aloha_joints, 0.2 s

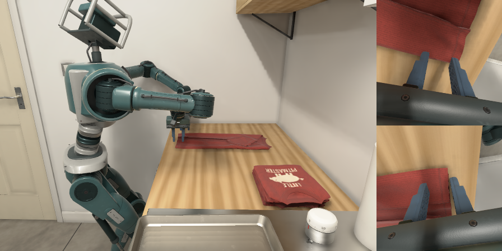R joints 83 25 -99 114 -103 73 22, 365 -11 882, 5 16 -99, -94 35 1, 34. L joints 97 34 -114 99 95 -67 -49, 455 136 881, -2 -5 -100, -93 37 0, 33. Torso joints 394. Base. Camera -3 -1076 1329, 35 88 -32, 93 -37 -1
[1.698, 0.596, -1.996, 1.736, 1.660, -1.172, -0.859, 0.30, 1.457, 0.435, -1.725, 1.994, -1.805, 1.266, 0.379, 0.31, 0.394, 0.000, 0.000, 0.000]

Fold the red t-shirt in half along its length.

[1.690, 0.607, -2.006, 1.760, 1.637, -1.167, -0.883, 0.27, 1.444, 0.429, -1.724, 1.977, -1.822, 1.258, 0.424, 0.27, 0.394, 0.000, 0.000, 0.000]
